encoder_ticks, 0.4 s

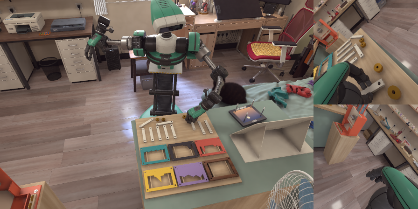R joints 133 102 -72 128 -100 115 -126, 327 -449 308, 0 0 -100, 76 -65 0, 96, tips 15 -12 123, 21 106 124, 4 106 125, -13 107 122, -28 104 102. L joints 69 39 -47 70 91 -80 -59, 604 202 26, 1 0 -100, -21 98 0, 12, tips 15 -34 124, 23 -60 125, 6 -61 125, -10 -41 58, -21 -40 52. Torso joints 192. Base. Camera 1484 54 925, -75 -7 -66, -9 100 0
3556,3206,1229,3501,907,3358,615,96,15,-12,123,21,106,124,4,106,125,-13,107,122,-28,104,102,2836,2495,1512,2847,3087,1136,1381,12,15,-34,124,23,-60,125,6,-61,125,-10,-41,58,-21,-40,52,192,0,0,2048

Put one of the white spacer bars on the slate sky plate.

3556,3206,1230,3502,908,3359,616,96,15,-12,123,21,106,124,4,106,125,-13,107,122,-28,104,102,2875,2551,1552,2885,3114,1064,1418,0,16,-45,121,23,-54,123,6,-57,123,-10,-41,56,-21,-41,51,192,0,0,2048
